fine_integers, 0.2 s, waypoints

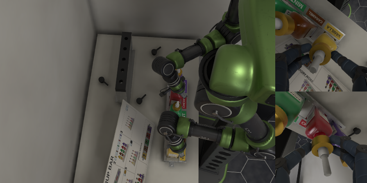R 198 -32 194, -7 -28 -96, 82 -56 10, 32, tips 0 -25 145, 12 24 146, -12 25 146. L 143 226 192, -1 -22 -98, -68 72 -16, 35, tips 0 26 146, 12 -26 147, -12 -25 146. Base. Camera 176 617 1548, 13 -39 -91, -96 -29 -1
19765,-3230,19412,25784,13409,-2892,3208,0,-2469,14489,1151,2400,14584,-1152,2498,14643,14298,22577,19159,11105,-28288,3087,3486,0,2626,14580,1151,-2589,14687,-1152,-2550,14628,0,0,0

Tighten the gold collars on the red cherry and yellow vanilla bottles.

19843,-3248,19397,27159,10822,-3224,1638,0,-1469,14189,1151,1900,14484,-1152,1798,14443,14390,22544,19139,8165,-29081,2923,1703,0,1326,14180,1151,-1589,14387,-1152,-1750,14428,16,-7,-1
